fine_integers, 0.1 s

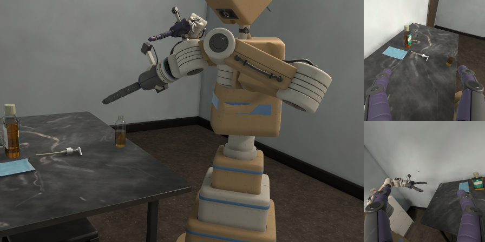R 299 47 417, 21 98 -5, 85 -20 -49, 126, tips 0 -74 146, 0 74 147. L 302 433 258, 77 -40 -50, -39 -91 13, 126, tips 0 75 146, 0 -74 147. Camera -30 1351 460, 19 -95 -27, -98 -21 6
29858,4659,41663,-15557,-7023,-9626,12610,0,-7440,14612,0,7364,14674,30169,43276,25838,24453,-4120,13660,12610,0,7458,14600,0,-7410,14652

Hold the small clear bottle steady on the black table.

30163,5354,40960,-15825,-4346,-7192,12610,0,-7436,14613,0,7360,14675,30173,43270,25844,24454,-4130,13666,12610,0,7458,14600,0,-7410,14652
